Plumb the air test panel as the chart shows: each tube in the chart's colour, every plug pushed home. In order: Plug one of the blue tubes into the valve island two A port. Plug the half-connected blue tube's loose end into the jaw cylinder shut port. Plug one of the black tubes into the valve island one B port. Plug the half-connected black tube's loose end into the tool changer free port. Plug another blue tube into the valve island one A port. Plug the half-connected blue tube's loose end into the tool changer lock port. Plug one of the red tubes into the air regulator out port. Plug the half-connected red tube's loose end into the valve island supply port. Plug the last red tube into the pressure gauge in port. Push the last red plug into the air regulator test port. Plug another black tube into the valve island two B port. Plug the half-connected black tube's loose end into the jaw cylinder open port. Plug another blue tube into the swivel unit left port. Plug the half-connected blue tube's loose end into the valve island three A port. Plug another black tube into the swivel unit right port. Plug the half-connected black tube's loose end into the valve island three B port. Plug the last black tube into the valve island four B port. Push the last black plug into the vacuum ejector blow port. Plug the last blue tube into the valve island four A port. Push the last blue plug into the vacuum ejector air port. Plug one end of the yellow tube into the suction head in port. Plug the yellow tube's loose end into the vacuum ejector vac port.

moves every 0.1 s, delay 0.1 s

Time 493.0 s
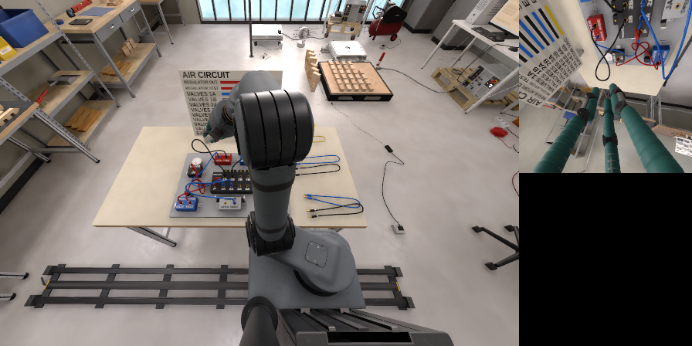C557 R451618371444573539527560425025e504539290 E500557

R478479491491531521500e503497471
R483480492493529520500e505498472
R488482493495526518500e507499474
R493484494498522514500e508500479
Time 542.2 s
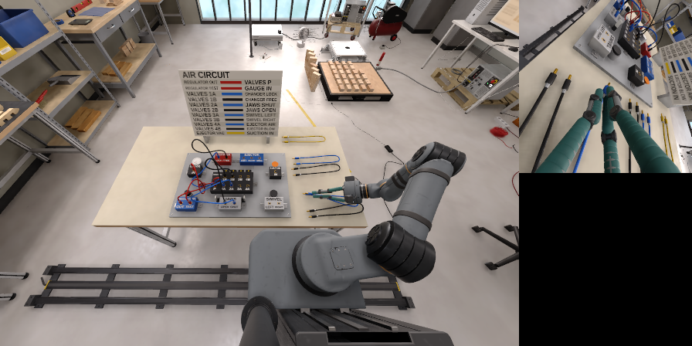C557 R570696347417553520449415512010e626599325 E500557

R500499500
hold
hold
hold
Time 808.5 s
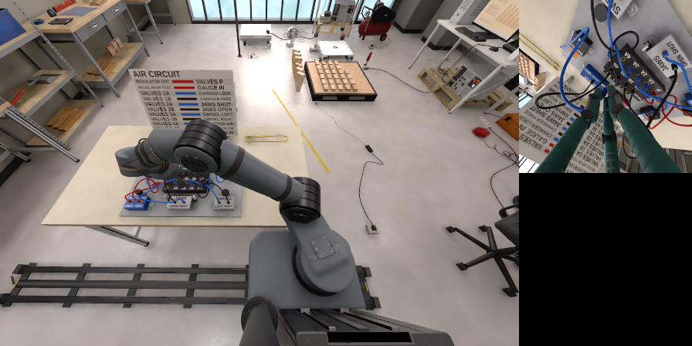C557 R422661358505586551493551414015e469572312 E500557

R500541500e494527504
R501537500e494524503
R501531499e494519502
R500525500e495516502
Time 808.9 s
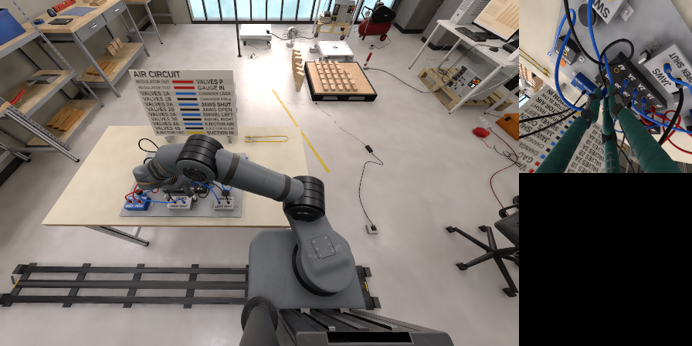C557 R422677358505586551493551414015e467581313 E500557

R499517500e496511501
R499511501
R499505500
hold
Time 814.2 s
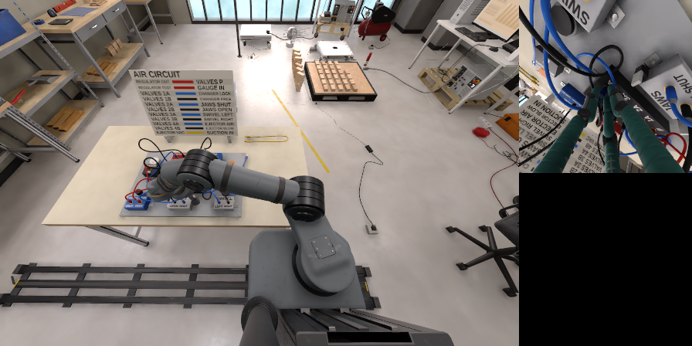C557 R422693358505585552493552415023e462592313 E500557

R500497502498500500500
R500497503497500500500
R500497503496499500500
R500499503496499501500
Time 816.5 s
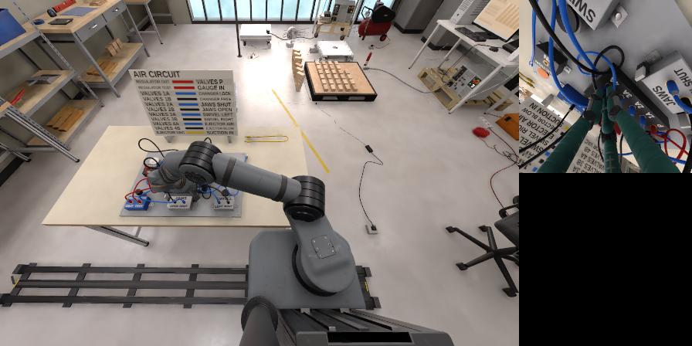C557 R422691359504589546493546411009e464589316 E500557

R500505499
R501509499
R502512500
R503513500
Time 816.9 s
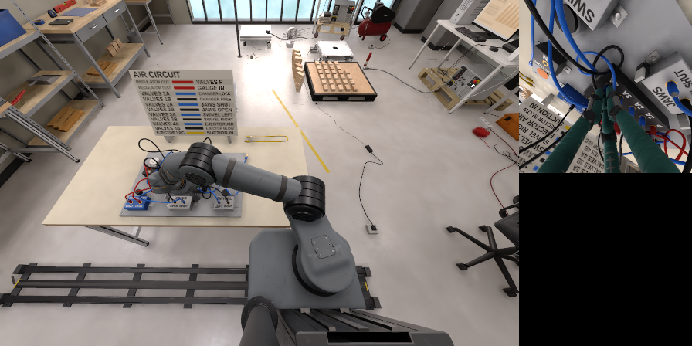C557 R422692359503588547493547412009e464590316 E500557

R503514500
R504515500
hold
hold
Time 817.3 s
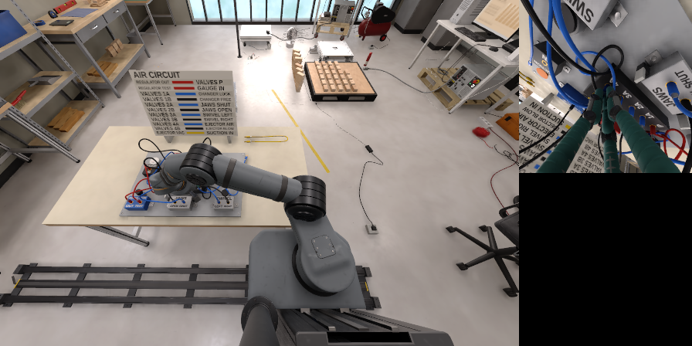C557 R421692359502588548493548413009e464590316 E500557

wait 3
R502508501
R500502501497501498515
R500501501
hold
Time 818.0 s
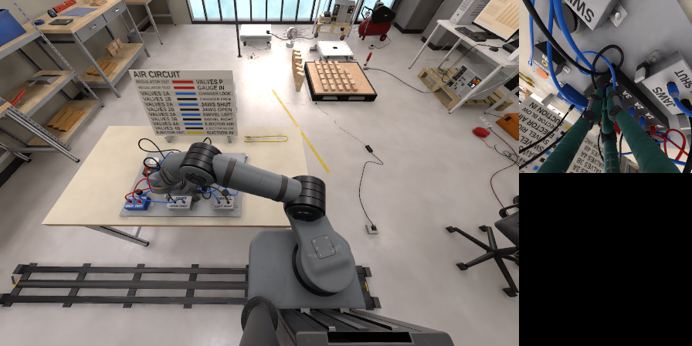C557 R422692359503588547493547412010e464590316 E500557

hold
hold
R500501501
hold
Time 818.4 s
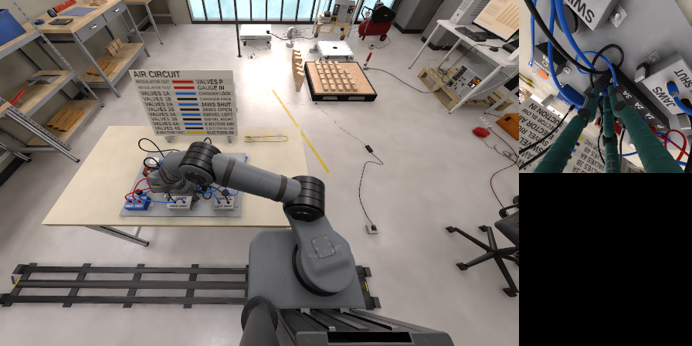C557 R422692359504589546493546411023e464589316 E500557

R500499500
R500498498
R499494496
R499489494
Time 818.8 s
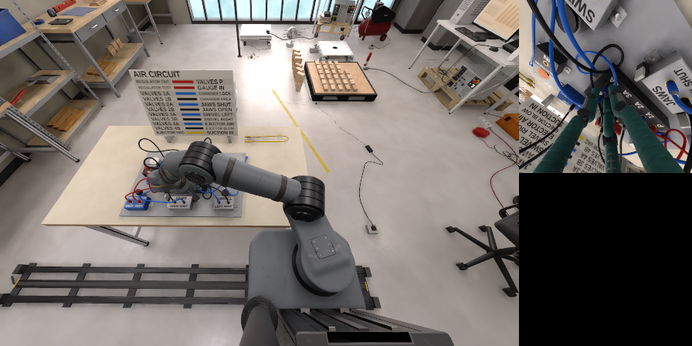C557 R422691358504589546493546411023e464589316 E500557

R499482492
R499475491
R499469491
R500466493500500500500
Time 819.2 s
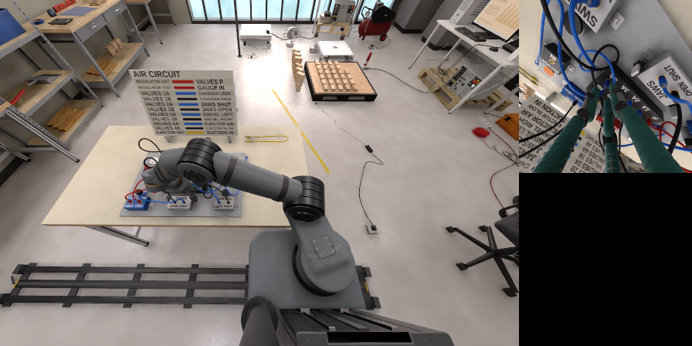C557 R422684355504589546493546411024e466583314 E500557

R500463497
R500461499
R500460500
R500460500
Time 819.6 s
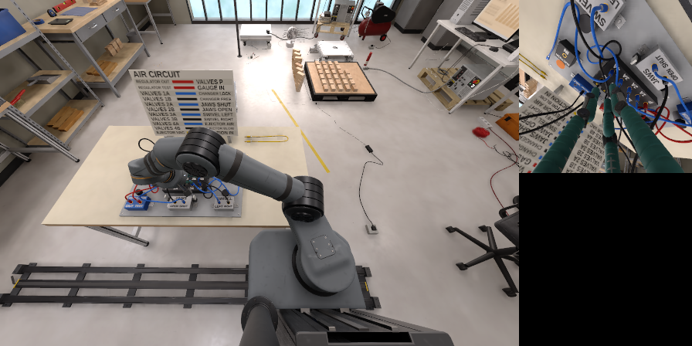C557 R421665353503589546493546411024e471570311 E500557

R500459501
R500459500
R500460500
R500461500
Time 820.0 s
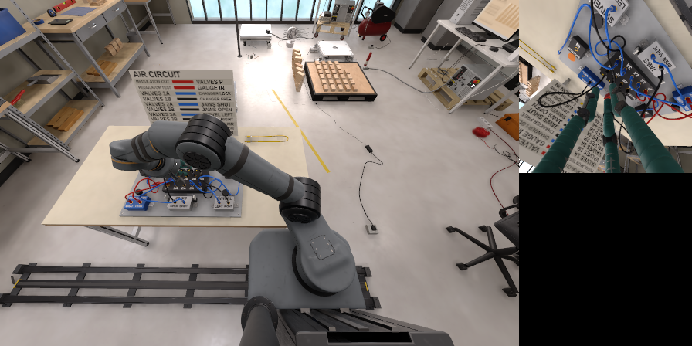C557 R422649353503589545493545411024e474564310 E500557

R500466501
R500472500
R500481500
R500488501
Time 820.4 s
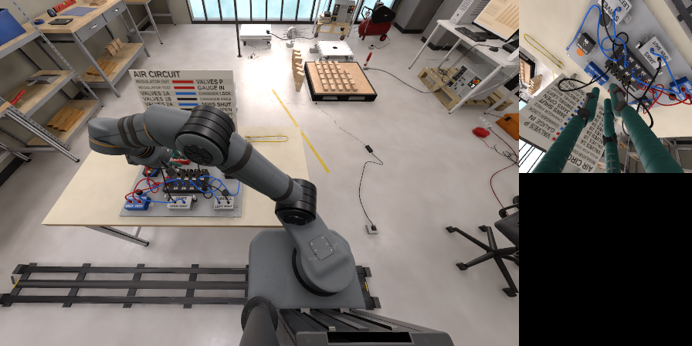C557 R422634353503589545493545411024e477558309 E500557

R499495501
hold
R500500500
hold
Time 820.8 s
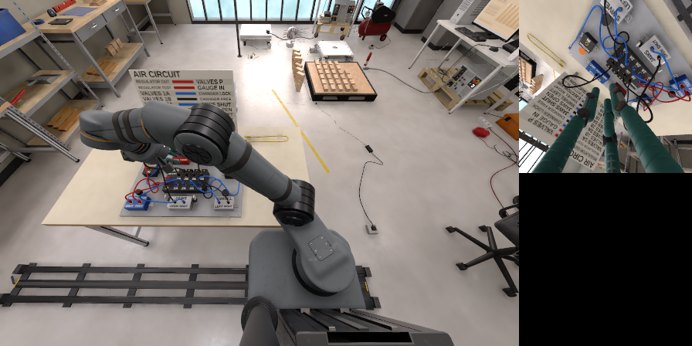C557 R422631353504589546493546411024e476558309 E500557

hold
R501501501500501500500
R502501504499504501500
R504502507498507503500
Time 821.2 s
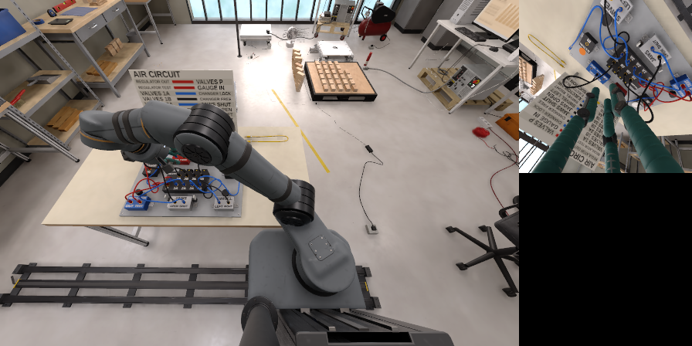C557 R422631354504589545491545411024e476558309 E500557

R506503510498510505500
R509503514497514506500e503498509
R511504517496518507500e503497511
R512505519495522509500e504496513
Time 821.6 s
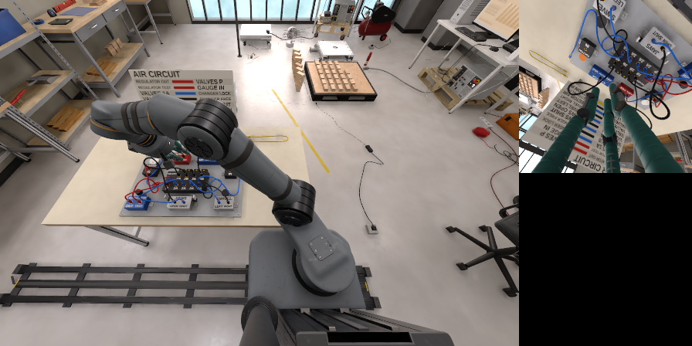C557 R425632359505591541473541413024e477557312 E500557

R515505521495525510500e506495514
R518504523495528511500e509495514
R520503524495531512500e510495515
R522503524495534513500e512495515
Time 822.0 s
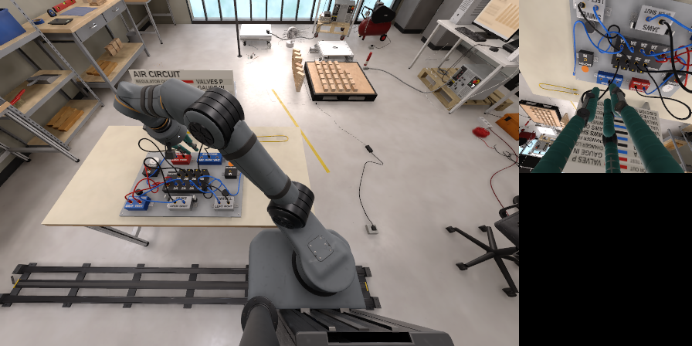C557 R432634368505595531435527429024e480556318 E500557

R523503524495537514500e514494514
R525502525495539514500e515495513
R527501525495539515500e517494511
R528500525496540515500e518494508
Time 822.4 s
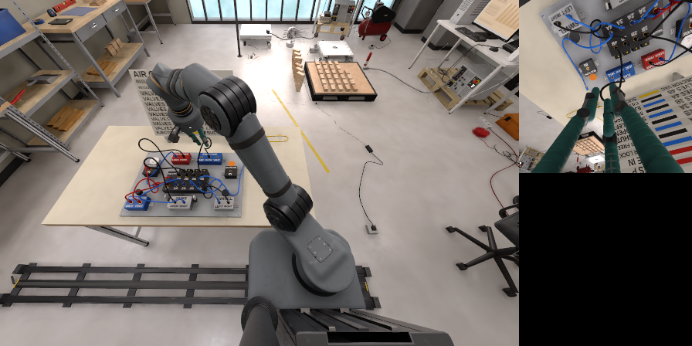C557 R442635379500598522403505475024e485554324 E500557

R529499524496542514500e518495506
R530498523496542514500e518495505
R532497522496541515500e519494502
R533495521497541514500e519494499
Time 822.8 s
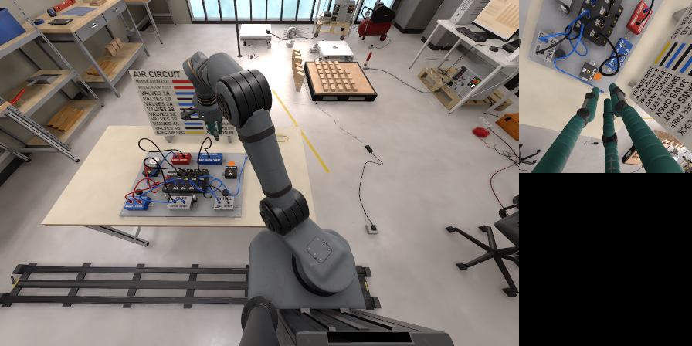C557 R457635391488598518412481544024e495551328 E500557

R533495518497540513500e518495498
R532495517498537513500e517496497
R531495516498535512500e516496495
R531494514498532511500e514497495
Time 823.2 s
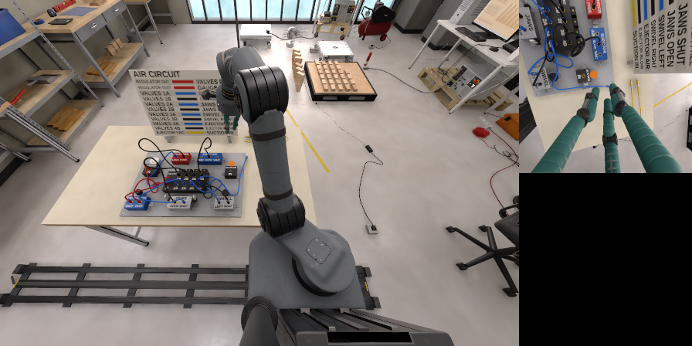C557 R469633398481596522450471581024e501549327 E500557

R529494511498529510500e512497494
R526495509499526509500e510497494
R523496508499522508500e508498494
R519497506499517506500
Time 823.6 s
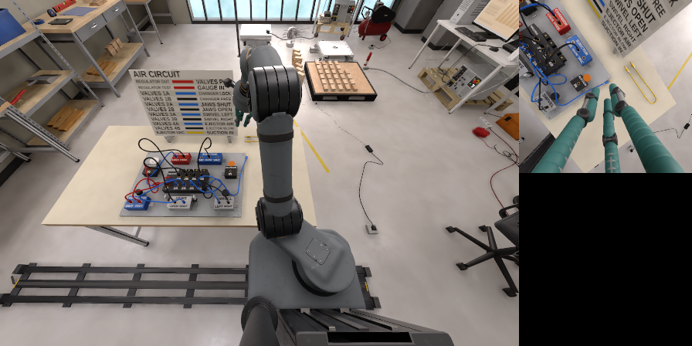C557 R481630403477593529493469595024e507548325 E500557

R514497504500513504500
R510498503500509503500
R506499501500505501500
R503500501500502500500
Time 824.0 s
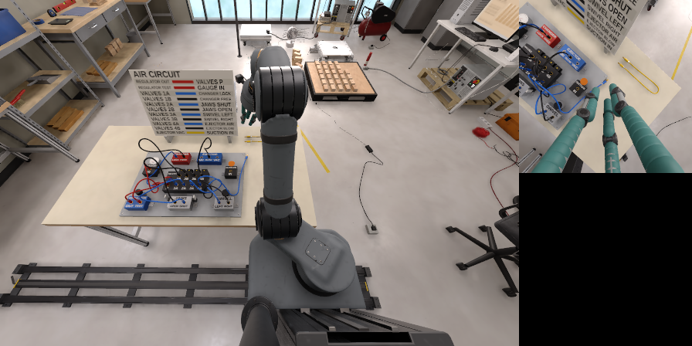C557 R487629404476592532513470594024e510547324 E500557

R500500500
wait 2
R500504500
R500509500
R500515500
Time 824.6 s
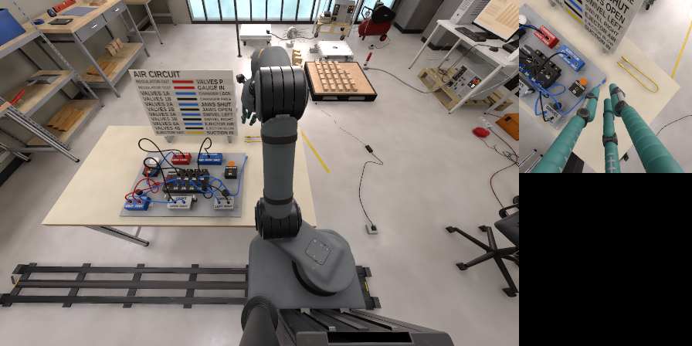C557 R487630404477592532513470594024e510547324 E500557

R499521500
R500528499
R500532500
R500534500
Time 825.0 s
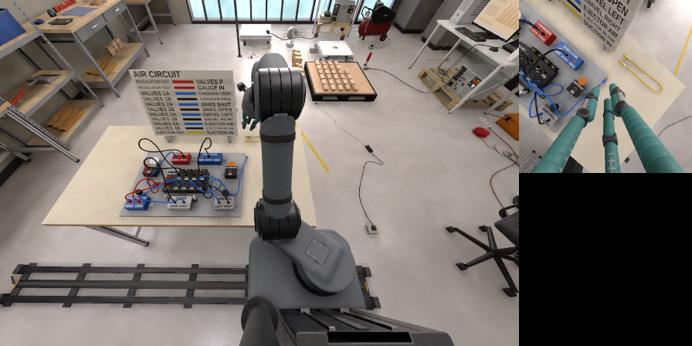C557 R487639404477592532513470595024e509549326 E500557

R500534500
R500534499
R500534499
R500534500500500500500
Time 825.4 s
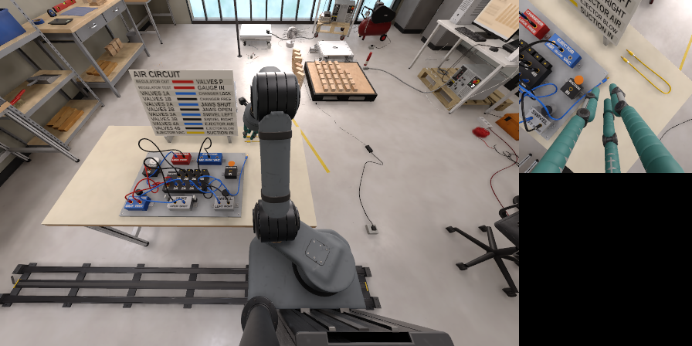C557 R487654404476592532513470595024e508554331 E500557

R500534500
R500534500
R500533499
R500533499
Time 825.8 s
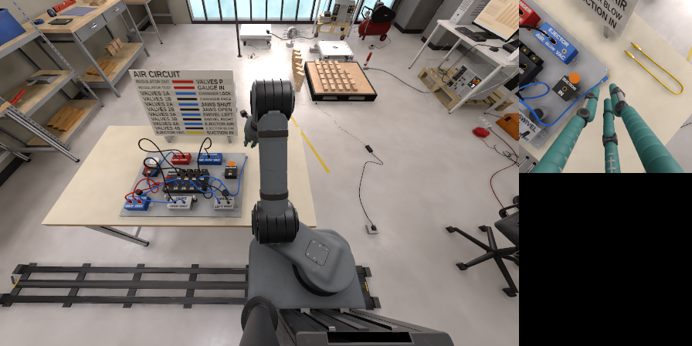C557 R487669404476592532513471595024e507561338 E500557

R500534500
R500534500
R500532500
R500528500
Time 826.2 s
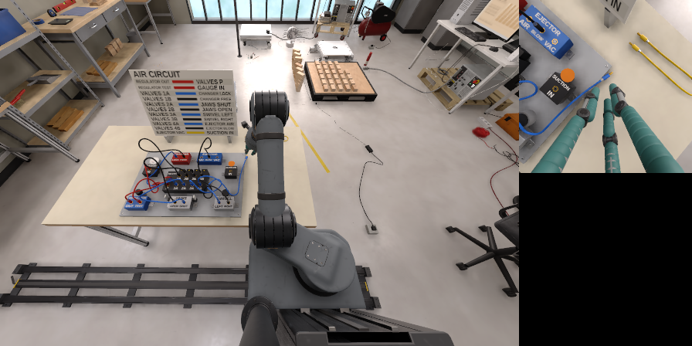C557 R487684404476592532513471595024e506571343 E500557

R500524499
R500517500
R500510500
R500505500
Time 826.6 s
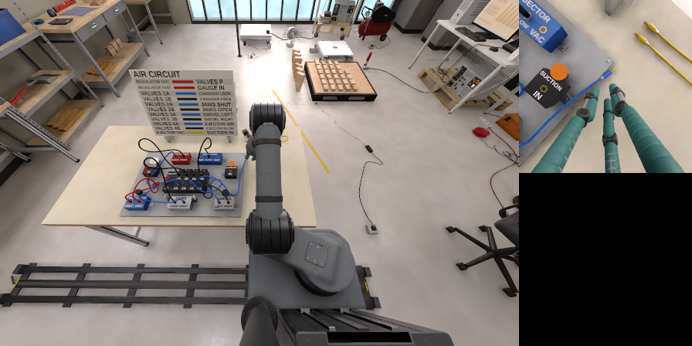C557 R487695404476592532513471595024e506580345 E500557

hold
hold
hold
R499500503500501500500
R497500506500503500500
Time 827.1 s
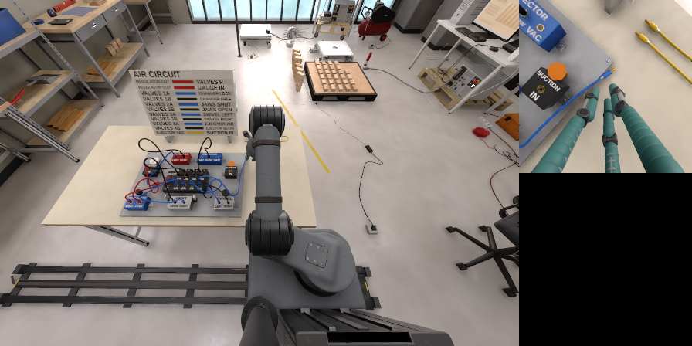C557 R487696404477592532513470595024e506581345 E500557

R495501510499507500500
R493501514499510500500
R493502517500511500500
R492502516500510500500
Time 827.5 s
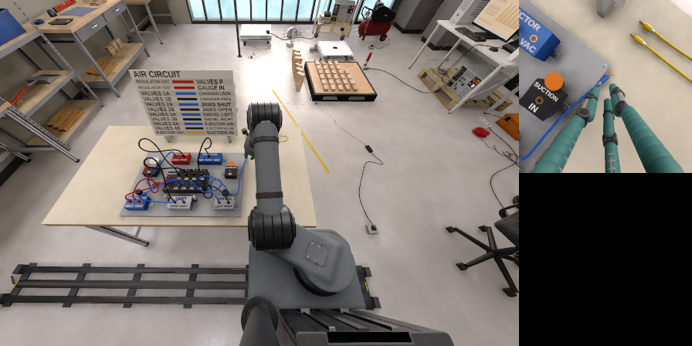C557 R485696409480592534524471593024e503581350 E500557

R493505512500508500500
R494508509500506500500
R495511505500504500500
R496512501
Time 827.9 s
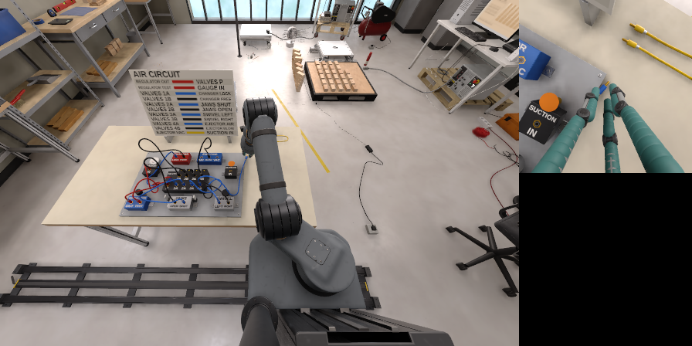C557 R482699414484592535533472590024e501582355 E500557

R497510500
R498506500
hold
hold
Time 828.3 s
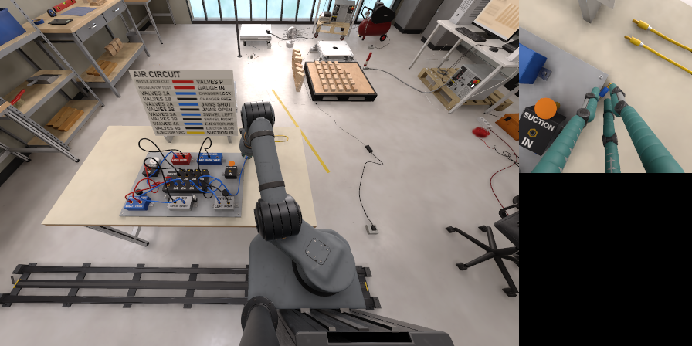C557 R481703414485592535534472589024e499586355 E500557

hold
hold
R499500500502500499500
R499501500504501498500
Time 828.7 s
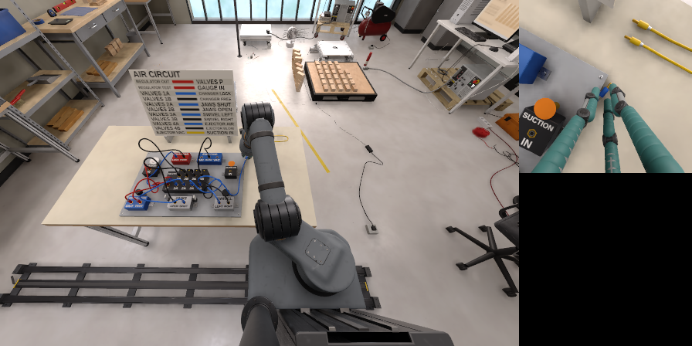C557 R481703414485592536535471589024e499586355 E500557

R498501498508503497500
R499501498512503497500
R499502496513503496500
R501503497512504495500
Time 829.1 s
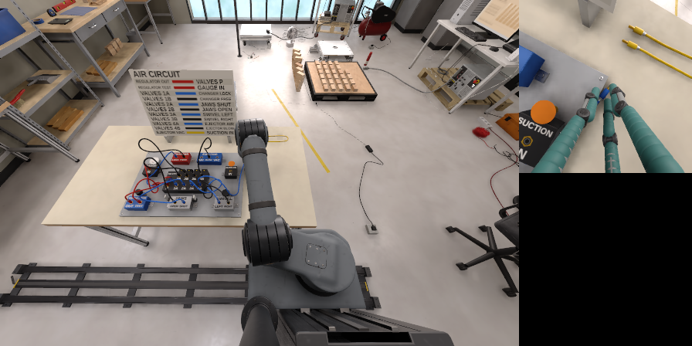C557 R480704413490586550536457582024e494595340 E500557

R501505499509503496500
R500506500506502498500
R499504500
R499502500
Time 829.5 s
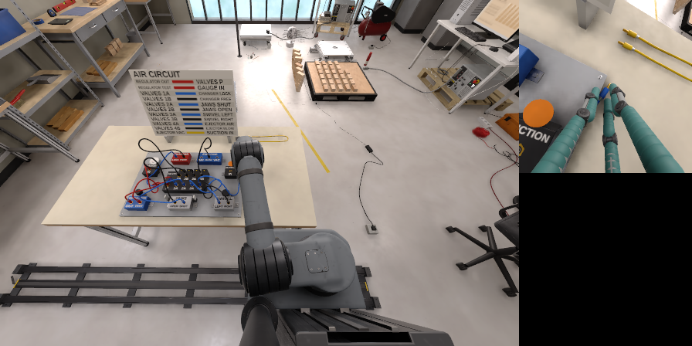C557 R480706413494582558537448577024e492601332 E500557

R500502500
hold
hold
R500501500500500500476
hold
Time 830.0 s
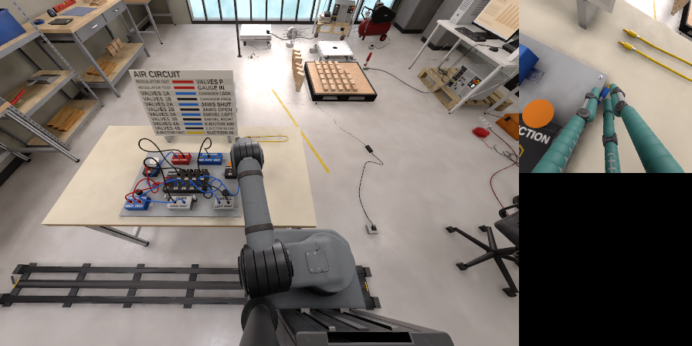C557 R480706413494581558537448577024e492603331 E500557

hold
hold
hold
hold
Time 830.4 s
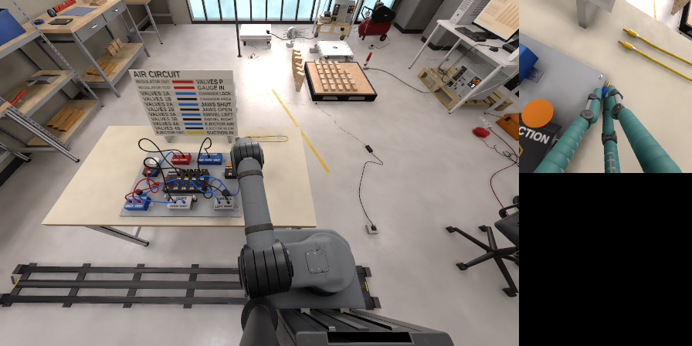C557 R480706413495581558537448577015e492603331 E500557

hold
hold
hold
hold
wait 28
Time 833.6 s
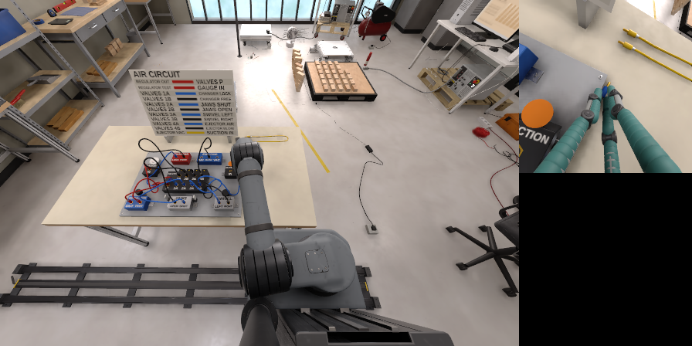C557 R480706413495581558537448577014e491603331 E500557

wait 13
R500497500
R500494500
R501487501
R503481501
R503478501
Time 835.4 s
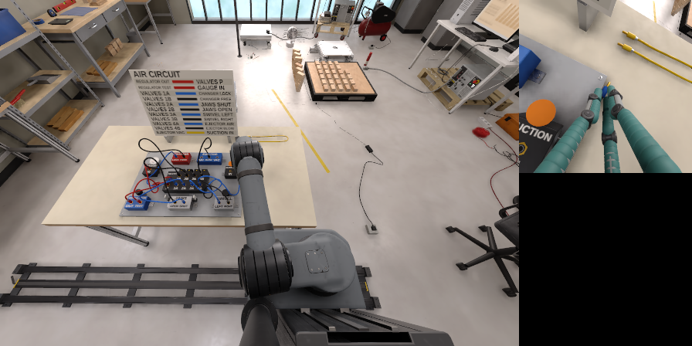C557 R480703413494581558537448577014e492600331 E500557

R502478501
R501482501
R501488500
R501494500
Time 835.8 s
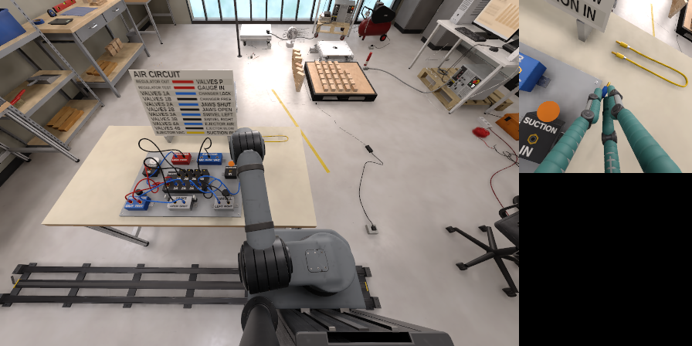C557 R481694413494581558537448577014e492591331 E500557

hold
hold
hold
hold
hold
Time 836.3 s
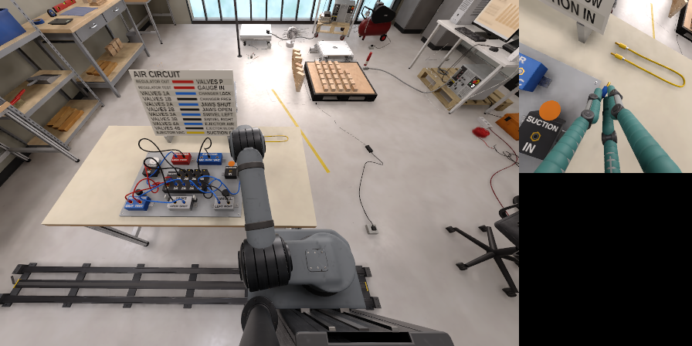C557 R481693413494581558537448577014e492589331 E500557

hold
R500497500
R500492500
R500486500
R500480500
R500475500
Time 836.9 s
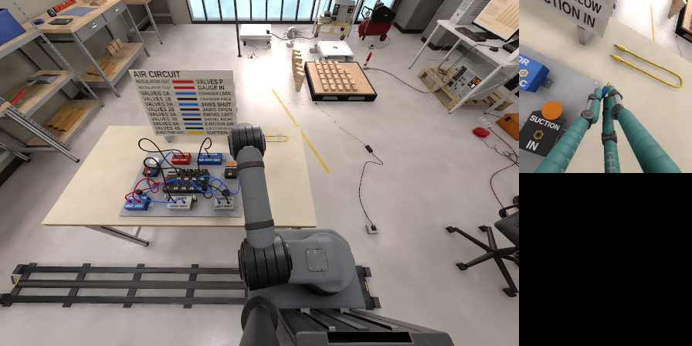C557 R481689413494581558537447577014e492586331 E500557

R500471500
R500473500
R500478500
R500485501
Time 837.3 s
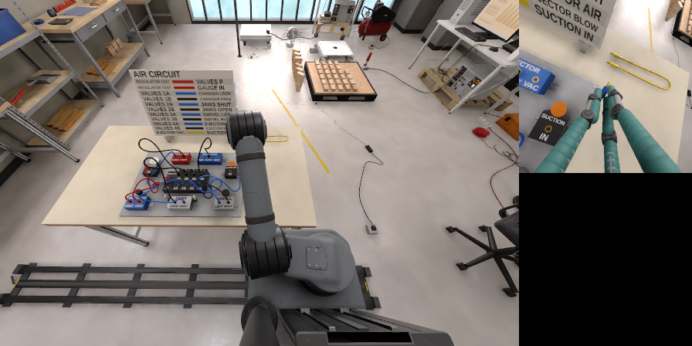C557 R481676413495581558537447577014e493572331 E500557

R500490501
hold
hold
R500500500
